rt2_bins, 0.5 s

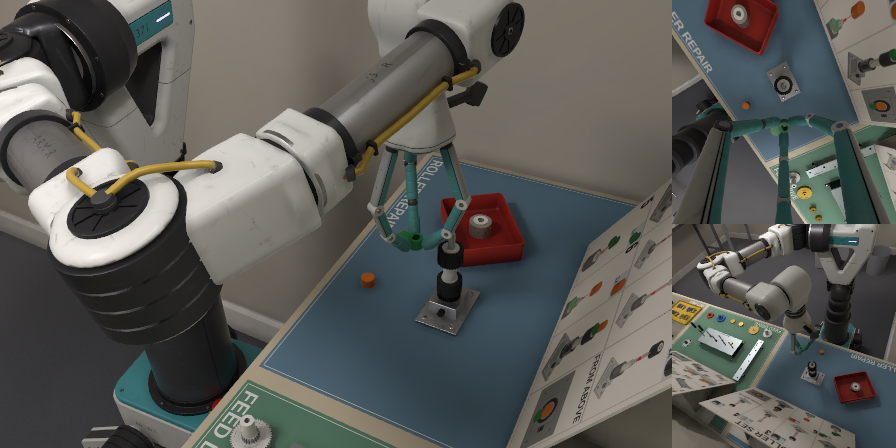R 480 -45 938, 0 0 -100, 47 -88 -1, 14, tips 0 -13 199, 12 7 199, -12 7 199. Camera 705 -646 1476, -38 68 -62, 90 44 -7

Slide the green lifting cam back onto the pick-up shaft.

0 144 157 120 127 127 126 255 128 128 128 128 128 128 128 128 128
